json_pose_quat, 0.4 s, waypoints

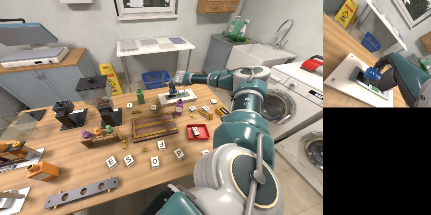R 559 -562 118, 6 -18 -98, 89 -44 14, 25, tips 15 24 125, 24 64 126, 6 64 125, -10 43 56, -22 42 51. Base. Head -41 47. Camera 113 -60 635, 51 -45 -73, -66 -75 0
{"arm": {"position": [0.559, -0.562, 0.118], "rotation": [0.093, 0.848, 0.522, -0.020], "gripper": 0.025, "thumb": [0.015, 0.024, 0.125], "index": [0.024, 0.064, 0.126], "middle": [0.006, 0.064, 0.125], "ring": [-0.010, 0.043, 0.056], "little": [-0.022, 0.042, 0.051]}, "base": [0.000, 0.000, 0.000], "head": [-0.720, 0.820]}

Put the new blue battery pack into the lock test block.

{"arm": {"position": [0.561, -0.562, 0.101], "rotation": [0.096, 0.847, 0.523, -0.014], "gripper": 0.010, "thumb": [0.018, 0.057, 0.112], "index": [0.021, 0.047, 0.120], "middle": [0.005, 0.048, 0.118]}}
